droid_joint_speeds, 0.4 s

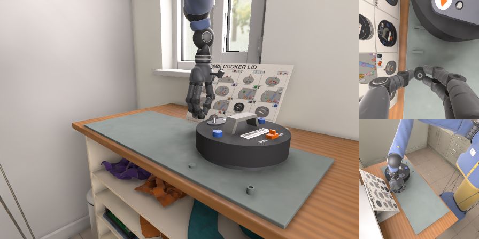R joints 107 15 -117 91 -68 16 -35, 807 -2 78, -2 -1 -100, -94 -34 2, 18, tips 0 -22 176, 15 19 178, -15 19 178. Torso joints 717. Base. Camera 362 -701 278, 43 86 -27, 89 -45 -1

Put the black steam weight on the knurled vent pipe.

[0.18, 0.39, -0.03, 0.38, -0.05, 0.00, -0.05, 0.98, 0.000, 0.005, -0.002, 0.000, -0.005, -0.003, 0.000, -0.005, -0.003, 0.000, 0.000, 0.000, 0.000]
